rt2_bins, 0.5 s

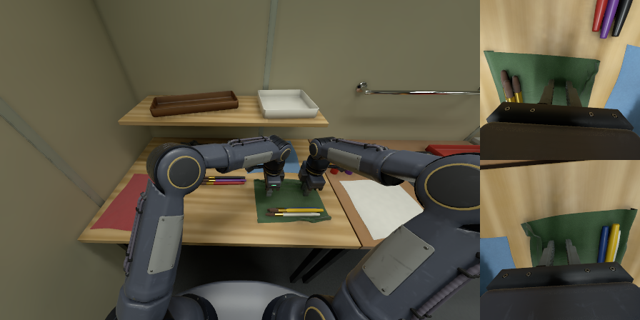R 460 -269 13, 2 0 -100, -100 0 -2, 22. L 460 -117 13, 2 0 -100, 100 0 2, 22. Base. Head 0 42. Camera 56 -1 550, 74 0 -67, 0 -100 0

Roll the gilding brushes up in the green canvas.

0 138 128 128 128 128 128 111 139 128 128 128 127 128 110 128 128 128 128 128
